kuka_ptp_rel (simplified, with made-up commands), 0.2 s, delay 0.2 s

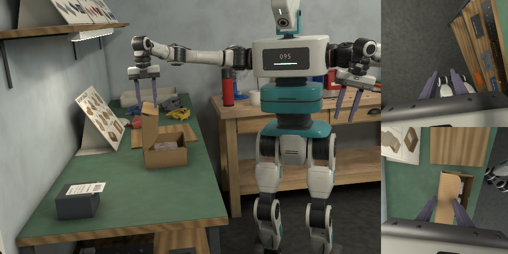R joints 105 60 -89 62 -90 106 -26, 506 -507 230, 0 0 -100, -48 88 0, 53. L joints 70 68 -54 117 -81 96 -121, 397 264 171, 4 -26 -97, 17 -95 26, 40. Torso joints 376. Base. Camera 1944 399 568, -87 -43 -26, -42 90 -8

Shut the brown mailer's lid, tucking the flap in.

R: PTP_REL {A1 -2.28, A2 2.68, A3 -0.05, A4 7.67, A5 0.71, A6 -2.83, A7 5.08}
R: GRIP(64.0)
